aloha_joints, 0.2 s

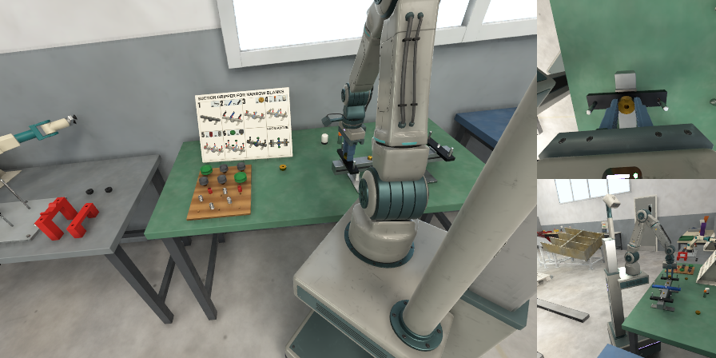R joints 52 15 2 132 -1 32 -98, 290 -273 922, 0 0 -100, 76 -65 0, 27. Torso joints 514. Base. Camera -33 451 1451, 56 -54 -63, -74 -66 -9
[0.900, 0.270, 0.032, 2.308, -0.018, 0.562, -1.717, 0.25, 0.514, 0.000, 0.000, 0.000]

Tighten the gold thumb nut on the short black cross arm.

[0.808, 0.271, -0.069, 2.308, 0.031, 0.563, -1.303, 0.00, 0.514, 0.000, 0.000, 0.000]
